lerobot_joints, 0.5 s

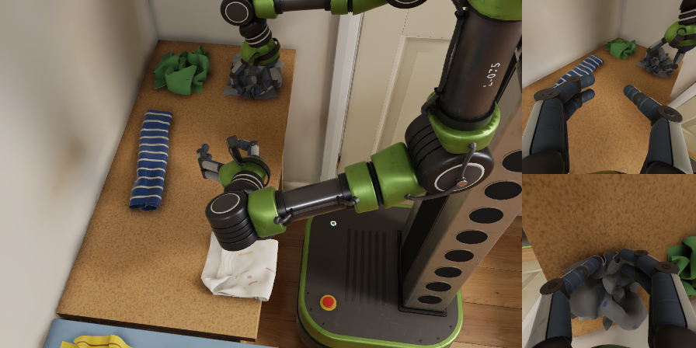R joints -2 -5 87 5 -108 0, 407 -189 794, 24 9 -97, 97 0 24, 30, tips 0 -24 145, 12 23 147, -12 24 146. L joints 15 -12 87 67 -104 -8, 420 87 901, 56 -74 -38, -81 -59 -3, 40, tips 0 30 146, 12 -28 147, -12 -28 147. Torso joints 744. Base. Camera 232 682 1697, 10 -56 -82, -99 -14 -3
{"right_j1.pos": -1.8, "right_j2.pos": -4.7, "right_j3.pos": 87.1, "right_j4.pos": 5.1, "right_j5.pos": -108.5, "right_j6.pos": 0.0, "right_grip.pos": 24, "right_thumb_x.pos": 0.0, "right_thumb_y.pos": -23.8, "right_thumb_z.pos": 145.4, "right_index_x.pos": 11.5, "right_index_y.pos": 23.1, "right_index_z.pos": 146.6, "right_middle_x.pos": -11.5, "right_middle_y.pos": 24.1, "right_middle_z.pos": 146.2, "left_j1.pos": 15.1, "left_j2.pos": -11.8, "left_j3.pos": 87.1, "left_j4.pos": 66.6, "left_j5.pos": -104.3, "left_j6.pos": -7.9, "left_grip.pos": 32, "left_thumb_x.pos": 0.0, "left_thumb_y.pos": 29.6, "left_thumb_z.pos": 145.7, "left_index_x.pos": 11.5, "left_index_y.pos": -27.8, "left_index_z.pos": 146.6, "left_middle_x.pos": -11.5, "left_middle_y.pos": -27.7, "left_middle_z.pos": 146.5, "t1.pos": 744.0, "forward.pos": 0.0, "left.pos": 0.0, "turn_left.pos": 0.0}

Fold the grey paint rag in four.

{"right_j1.pos": -1.8, "right_j2.pos": -4.7, "right_j3.pos": 87.2, "right_j4.pos": 5.1, "right_j5.pos": -108.5, "right_j6.pos": -0.1, "right_grip.pos": 11, "right_thumb_x.pos": 0.0, "right_thumb_y.pos": -14.2, "right_thumb_z.pos": 145.4, "right_index_x.pos": 11.5, "right_index_y.pos": 13.7, "right_index_z.pos": 146.6, "right_middle_x.pos": -11.5, "right_middle_y.pos": 16.6, "right_middle_z.pos": 146.1, "left_j1.pos": 15.1, "left_j2.pos": -11.8, "left_j3.pos": 87.1, "left_j4.pos": 66.6, "left_j5.pos": -104.3, "left_j6.pos": -7.9, "left_grip.pos": 32, "left_thumb_x.pos": 0.0, "left_thumb_y.pos": 29.5, "left_thumb_z.pos": 145.7, "left_index_x.pos": 11.5, "left_index_y.pos": -28.4, "left_index_z.pos": 146.8, "left_middle_x.pos": -11.5, "left_middle_y.pos": -28.6, "left_middle_z.pos": 146.4, "t1.pos": 744.0, "forward.pos": 0.0, "left.pos": 0.1, "turn_left.pos": 0.0}
